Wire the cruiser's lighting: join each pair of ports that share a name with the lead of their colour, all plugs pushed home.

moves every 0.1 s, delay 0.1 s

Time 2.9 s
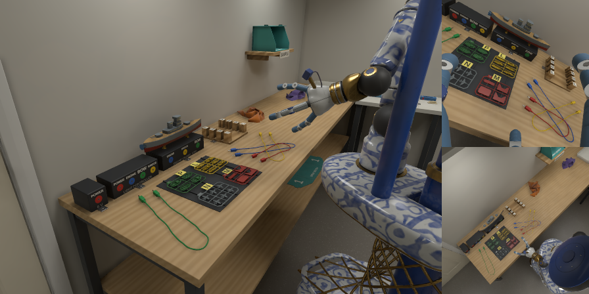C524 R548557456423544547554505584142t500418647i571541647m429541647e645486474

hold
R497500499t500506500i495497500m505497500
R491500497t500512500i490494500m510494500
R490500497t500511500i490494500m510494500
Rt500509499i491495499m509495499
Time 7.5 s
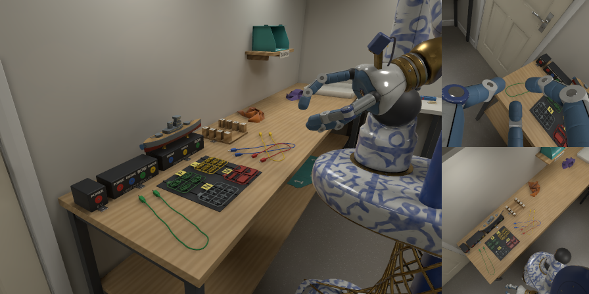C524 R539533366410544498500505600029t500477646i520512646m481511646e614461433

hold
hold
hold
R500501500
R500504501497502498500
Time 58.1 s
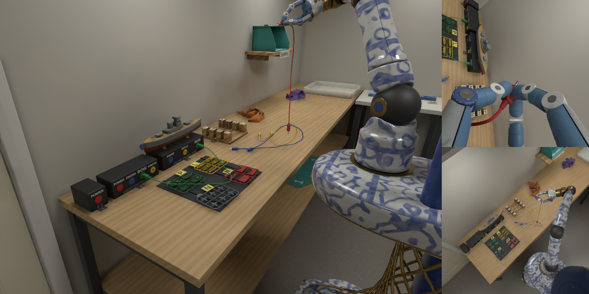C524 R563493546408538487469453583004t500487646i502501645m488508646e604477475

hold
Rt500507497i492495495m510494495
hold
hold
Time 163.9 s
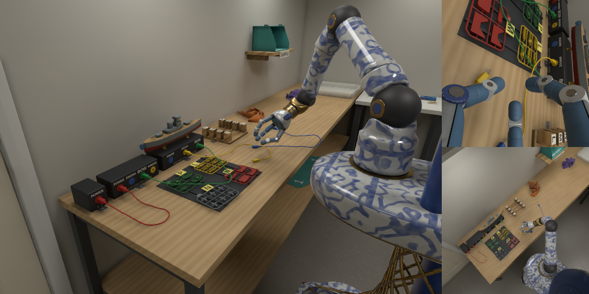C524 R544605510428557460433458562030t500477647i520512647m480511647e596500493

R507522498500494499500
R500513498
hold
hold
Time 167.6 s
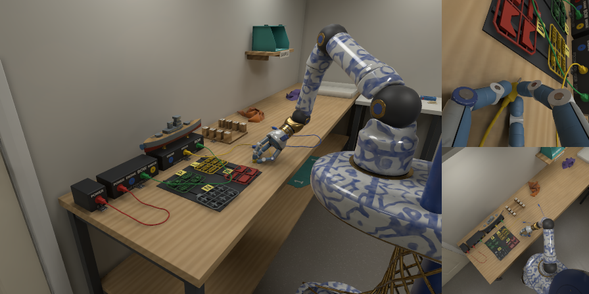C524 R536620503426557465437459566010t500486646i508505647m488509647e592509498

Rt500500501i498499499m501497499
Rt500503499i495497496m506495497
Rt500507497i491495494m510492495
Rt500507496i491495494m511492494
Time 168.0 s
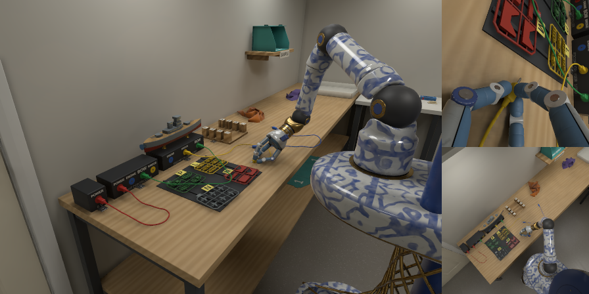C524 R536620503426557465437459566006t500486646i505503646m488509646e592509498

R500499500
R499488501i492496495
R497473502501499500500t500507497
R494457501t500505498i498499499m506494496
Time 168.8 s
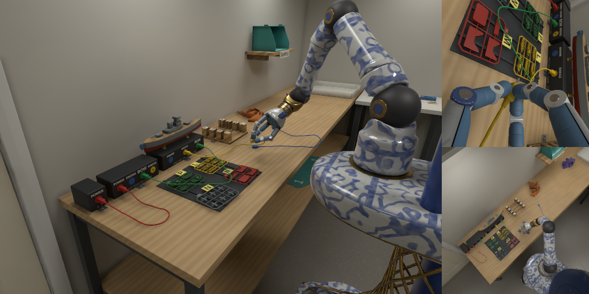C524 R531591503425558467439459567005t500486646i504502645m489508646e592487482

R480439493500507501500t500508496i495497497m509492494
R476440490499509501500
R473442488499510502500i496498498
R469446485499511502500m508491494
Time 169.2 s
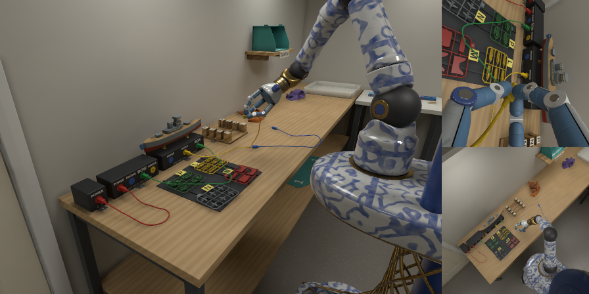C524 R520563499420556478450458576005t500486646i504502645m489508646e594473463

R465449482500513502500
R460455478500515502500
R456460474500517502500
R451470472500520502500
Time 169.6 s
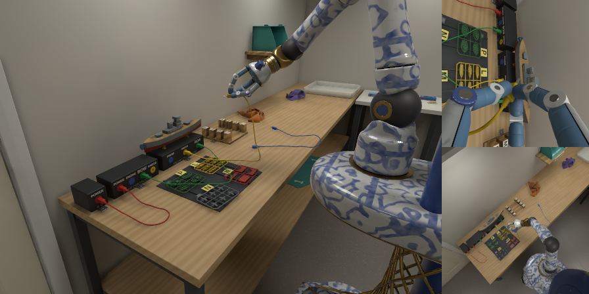C524 R505547491416555493465458584005t500486646i504502645m489508646e598465444

R449480471500521502500t500508496i497498499
R456492474500518502500
R465501479501514502500
R470506482501512502500
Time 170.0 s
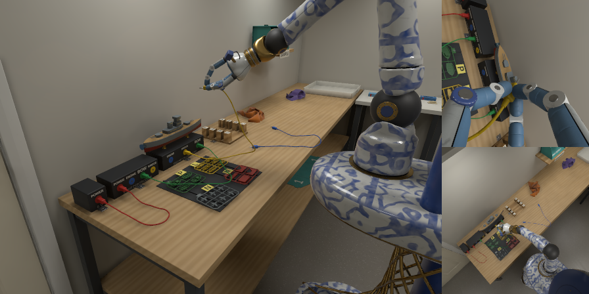C524 R485542480416552516491457590005t500486646i504502645m489508646e596464437

R471509483501511501500
R472515483501511500500
R473520485501511500500
R474521486501510500500
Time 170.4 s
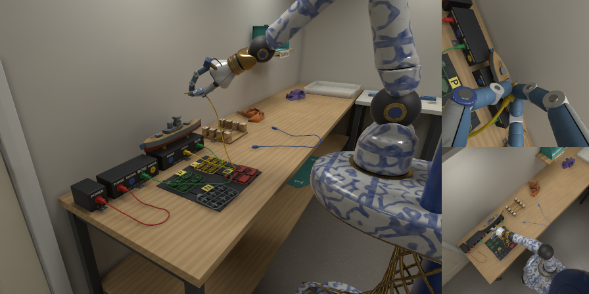C524 R475547475418551527504458590005t500486646i504502645m489508646e586466433

R471528486502511501500t499509495i498498498m508490494
R468540484502513501500
R466551484503514501500e437537454
R469557487503513501500e440545456
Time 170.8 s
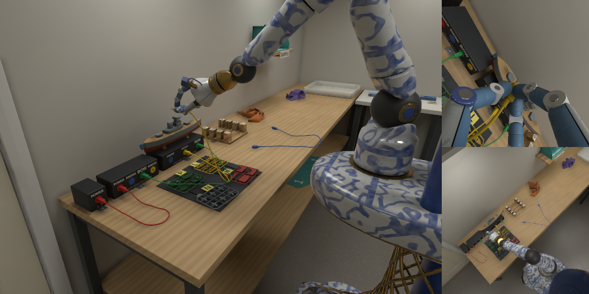C524 R462562468424550541519458588005t500487645i504502645m489508646e565476420

R475560491502510501500e446549464
R480562494502508501500e453551473
R483563496502506501500
R486565498501504500500
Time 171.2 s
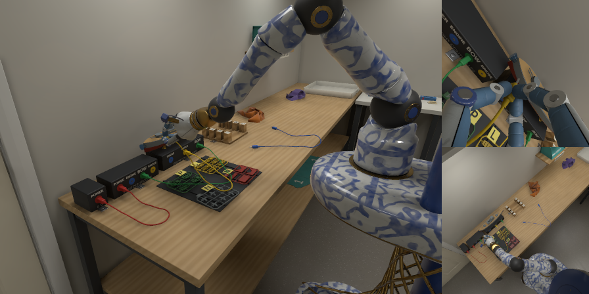C524 R452589465429548551531456584005t500487645i504502645m489508646e545496408

R490560501501502500500
R494552502
R497541503
R498531503
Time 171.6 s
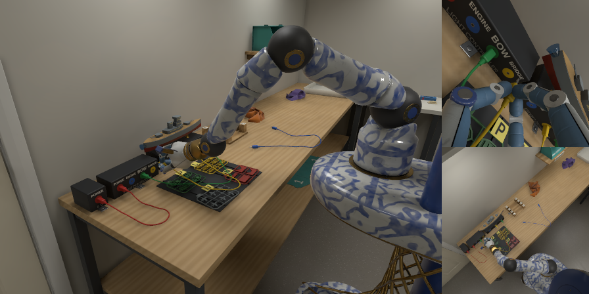C524 R449608465429548552532456584005t500487645i504502645m489508646e535513409

R499518502
R500508501t500506498i500500501m506492496
hold
Rt500506497
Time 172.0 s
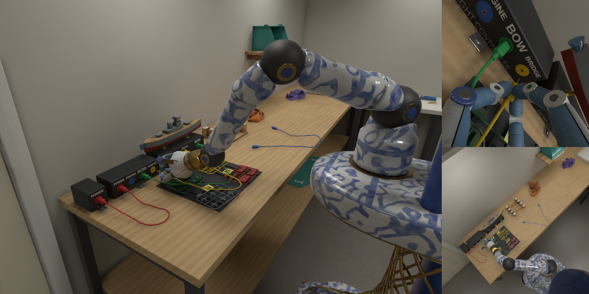C524 R448612465429548552532456584006t500486646i504502645m489508646e533516409

R500500500
R497499500499500499500t499509495i497498498m509490494
R494498501498500498500t499510495m509490493
R492498502498500497500
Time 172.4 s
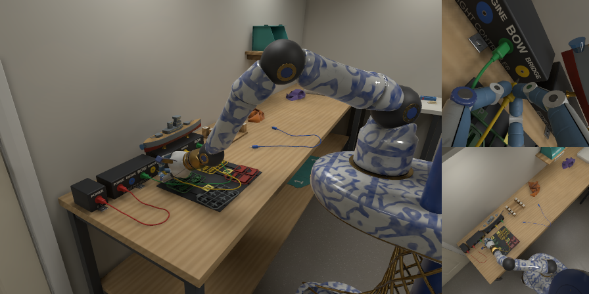C524 R447612466430550551531457584005t500486646i504502645m489507646e533516410

R493498503
R495499503
R496500504
R497502504
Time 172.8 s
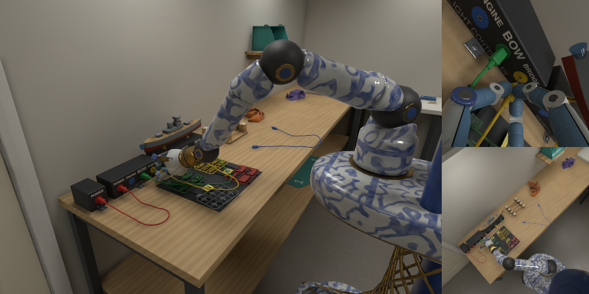C524 R445612467431551551531457585005t500486646i504502645m489507646e533517411

R498503505
R498502504
R497501503
R496500502
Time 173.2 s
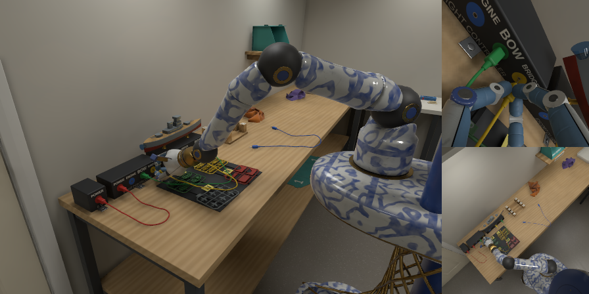C524 R444613468431551551531457585005t500486646i504502645m489507646e532518412

R496499503t499511495m510489493
R495500504t499512494i496497498m512488492
R495500504t499513493i495496497m513487491
R495500504t499514493i494495496m514487490
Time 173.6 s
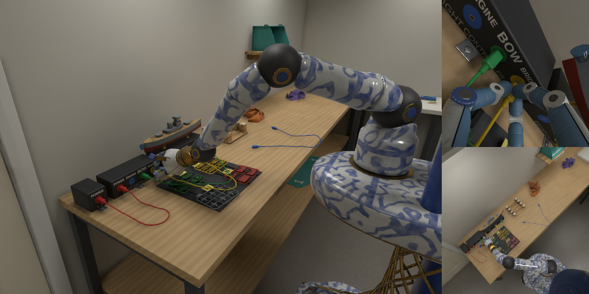C524 R442612469431551551531457585004t500487645i504502645m488507646e532519412

R496500503t499514492
R496501503t499513493
R496501503
Rt499513493i496496497
hold
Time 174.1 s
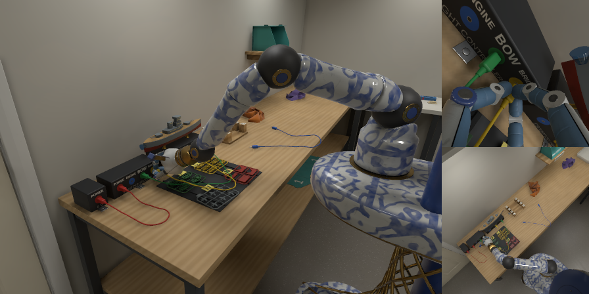C524 R442612469431551551531457585004t500487645i503502644m488507645e532519412

Rt499513494i497496498m514488491
Rt500506497i498498499m507494496
R498501502t500499500i500500501m500499500
Ri501501500m499500500
Rt500499500i502501500m499501500
R500501501t500498500i503502500m498501500
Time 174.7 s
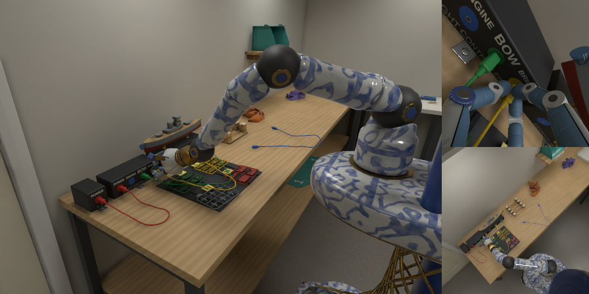C524 R441612470431551551531457585007t500485646i504502645m487508646e532520413

R501500500t500497499i504502500m497501499
R503501498500499501500
R506501496500498501500t500498500i503502500m499500500
R508502496501498501500t500499501i508505501m500500501
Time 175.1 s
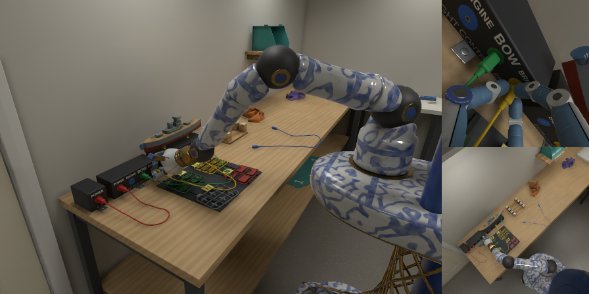C524 R442613469430550551530457585013t500482645i507504644m484509645e532519414

R509503495501498501500t500497502i506504502m498501501
R508503495501498501500t500502501i499500502m503499501
R505502496500498501500t500503501i498499502m503498501
R502501498t500505500i497498500m504498500
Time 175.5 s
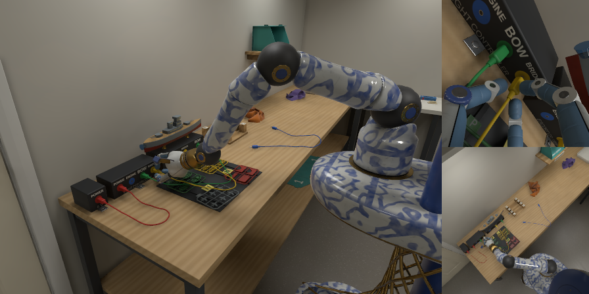C524 R445614467428549549528456585017t500481646i511507646m485509647e532518414

R501500500t500505500i495497500m505497500
Rt500505500i499500500m505497500
Rt500505500m505497500
R499500501t500505500i500500499m505497500
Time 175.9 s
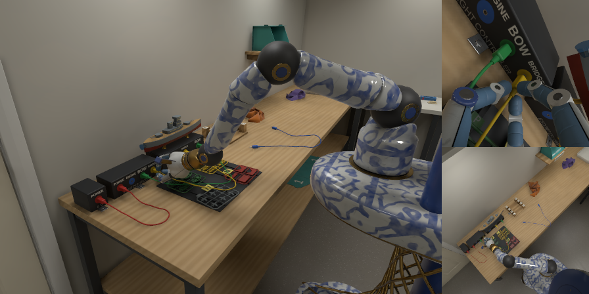C524 R446614467427549549528456586007t500488647i510506647m490506647e532517415

R497499503t500501500i498499499m502499499
R496499504t500505497i491495496m508495495
R495498505t500511494i485491492m515491491
R494498506t500509496i488493494m513493493
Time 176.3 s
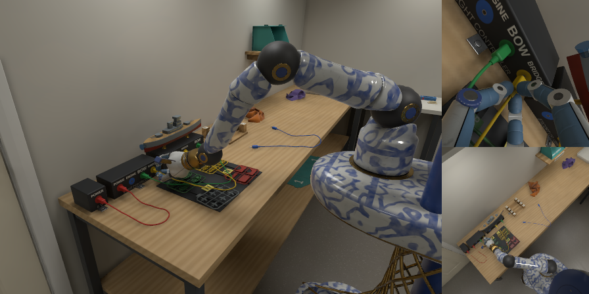C524 R445614468428549548528456586005t500489647i508504646m490504647e532517415

R492498507t500507497i492496496m510496495
R491499507
R492499507t500507497
R493499507
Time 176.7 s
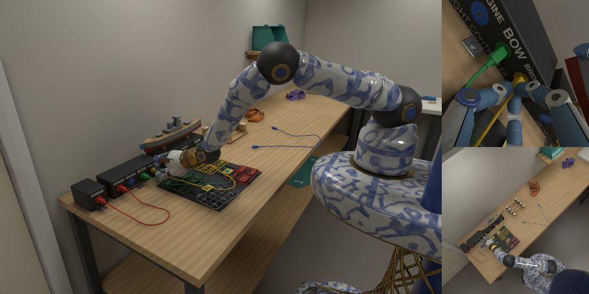C524 R444613468428549548527457586004t500489647i507504646m490504647e532518416

R492499508
Re498506499
hold
hold
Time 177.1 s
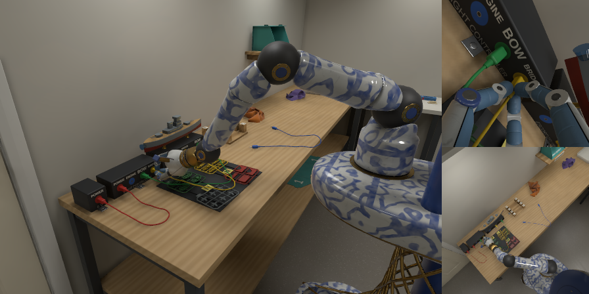C524 R444613469428550548527457586004t500488647i507503646m490504647e532518415

hold
R495499505
R499499503
R501499502
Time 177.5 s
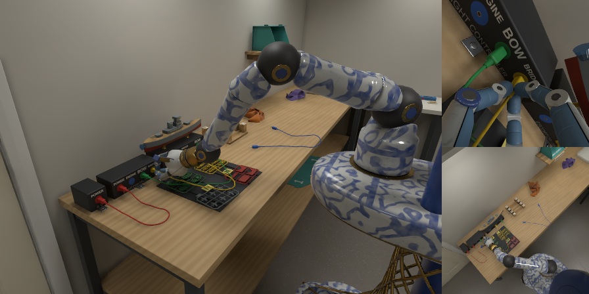C524 R444613469428549548527457586004t500488647i507503646m490504647e532518415

R502499501t500507497m510497496
Rt500503498i498500498m505499497
Rt500495499i507505500m496504499
R500500501t500490499i513508501m490507500
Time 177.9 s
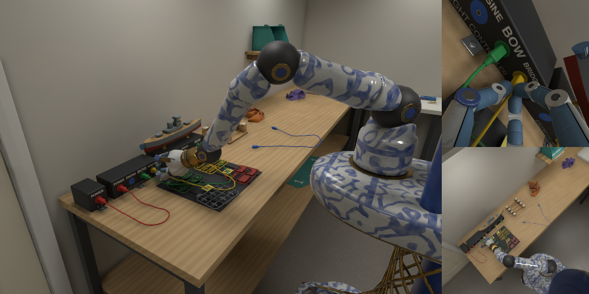C524 R445613469428549548528456586005t500486647i507504645m491505646e532517415

Rt500490500i514508502m488507501
Rt500493500i509505501
Rm496502500
hold
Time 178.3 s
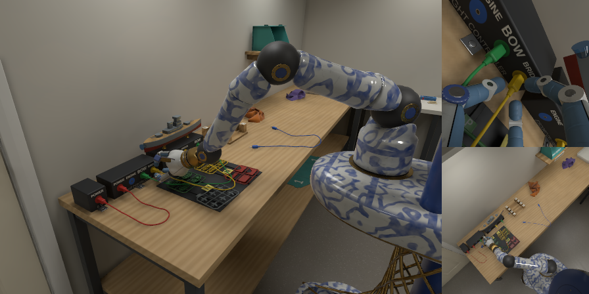C524 R445613469427549549528456586030t500476646i520511646m480511646e532518415

hold
R501500500t500501500
R503498499
R510490499
R519482502500499500500
R532477511500496499500
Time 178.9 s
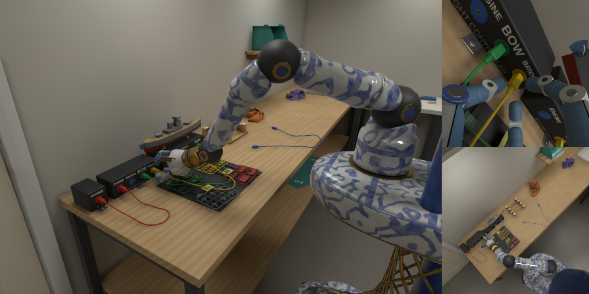C524 R448611468427549548528456586030t500477646i520511646m480511646e534512415

R544477520500492499500
R551479527499490499500
R553483532498489499500
R554487535498488498500e525473549
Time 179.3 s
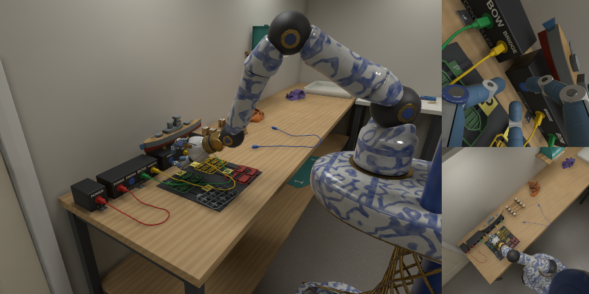C524 R466602477423550540518456588030t500477646i520511646m480511646e543497432

R554490536499488498500e525480546
R554492537499488499500e526485546
R553494538499488499500e527490546
R553496539499488499500e526494544
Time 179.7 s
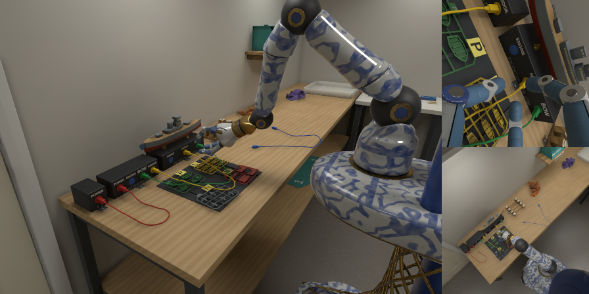C524 R488598491418552527502457590030t500477646i520511646m480511646e554490450

R553497540499488498500e526498542
R553499541499488498500e525502541
R552500542499488499500e523507540
R551501542499488499500e521512539
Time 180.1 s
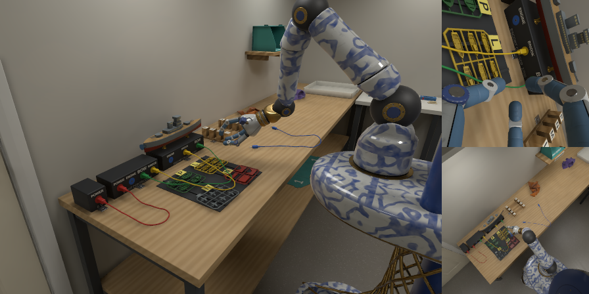C524 R512597508416554511484458589030t500477646i520511646m480511646e564491467

R551503542499488498500e520516537
R551505541500488498500e519521537
R550507542500487499500e519526538
R548510541500487499500
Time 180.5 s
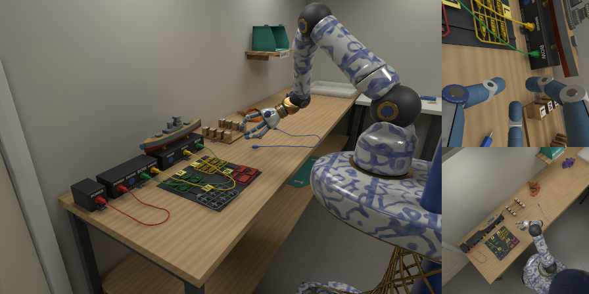C524 R533599525417555496468458585030t500477646i520511646m480511646e572499482

R546514540500488498500
R538518534500489499500
R528521528500491499500
R515521518
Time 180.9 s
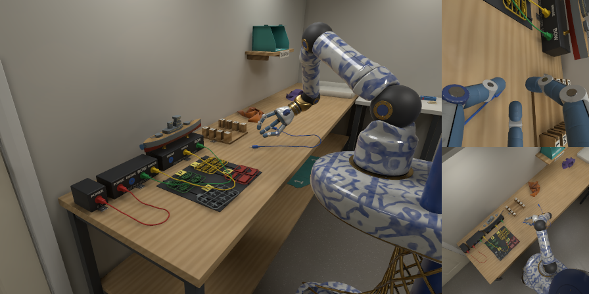C524 R549605538420557483454460579030t500477646i520511646m480511646e580514496

R505518508501499500500
R500511502
hold
hold
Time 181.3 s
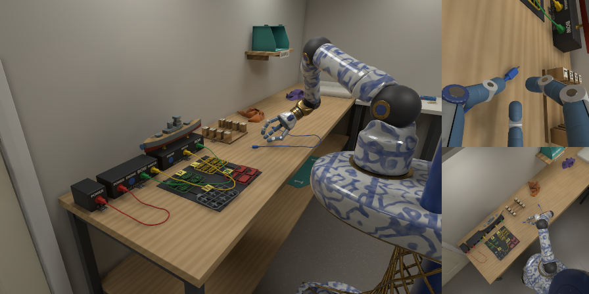C524 R551611541420557481452459578030t500477646i520511646m480511646e581519498

hold
hold
R490501496500503500500
R480503493500505500500
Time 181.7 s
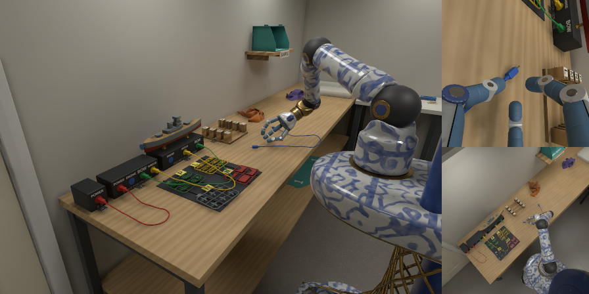C524 R551611541420558482453459578030t500477646i520511646m480511646e581518498

R475508491500506500500
R476512493500505500500
R483514495500503500500
R491513497
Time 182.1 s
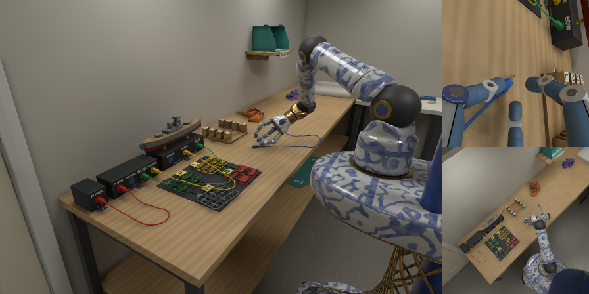C524 R541615538419557488459459581030t500477646i520511646m480511646e576518496

R497508498
hold
hold
hold
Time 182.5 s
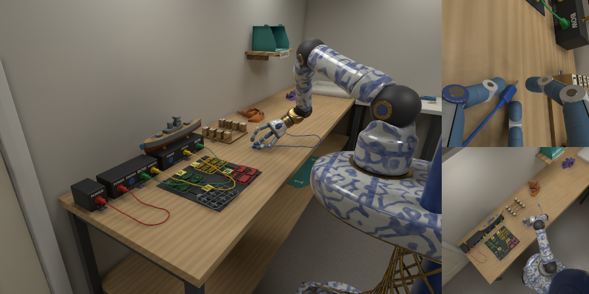C524 R539618538419557488459459582030t500477646i520511646m480511646e575519496

hold
R500501500
R500503500
R500503500
R500503500
R500503500
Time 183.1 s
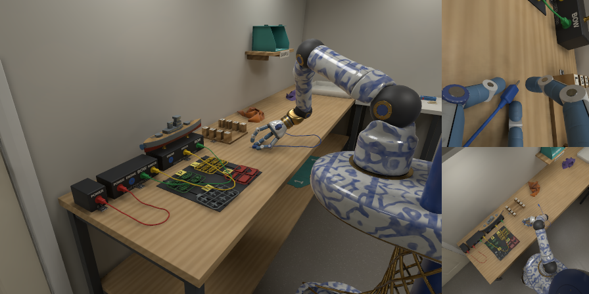C524 R539619538419557488459459582029t500478646i520511646m481512646e575520496

R500499500t500499500
Rt500498501
hold
R500500500
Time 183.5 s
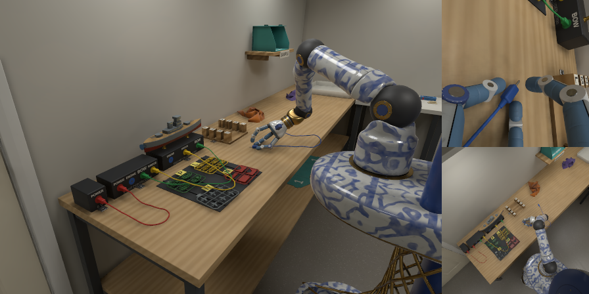C524 R540619538419557488459459582030t500477647i520511646m480511646e575520496

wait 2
R500502501t500503500i497499500m502499500
R500504501500501500500t500505500i496498500m504498500
R500504501t500505500
Rt500504500i496497500m503497500
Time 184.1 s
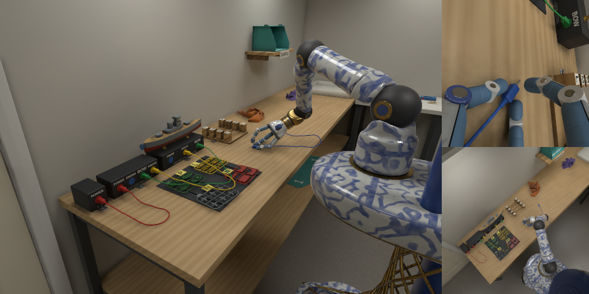C524 R540619538419557489460459582021t500483646i517510647m484511646e576521496

R500503500t500504500i496497500m503497500
Rt500504501i496498500
Rt500503501i495498500m502497501
Rt500497501i495498500m498499501
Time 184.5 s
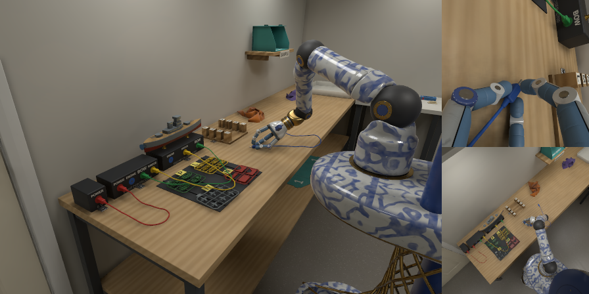C524 R540620538419557489460459582012t500487647i512507647m487510647e576521497

Ri496497500
Ri495497500
Ri495497500
Ri495497500
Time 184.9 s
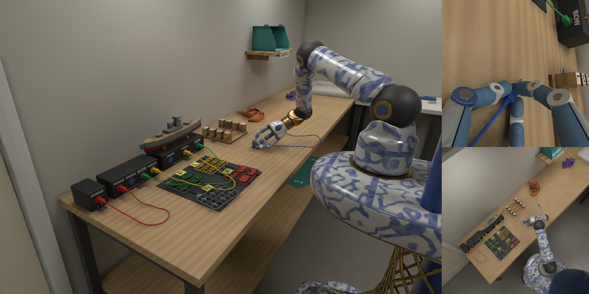C524 R540620538419557489460459582010t500486646i507504647m487510647e576521497

R500502500500500499500t500501500i498499498m501497499
Rt500504499i495497496m505495497
R500500500t500507497i491495494m509492495
R498489500t500507496i491495494m510492494
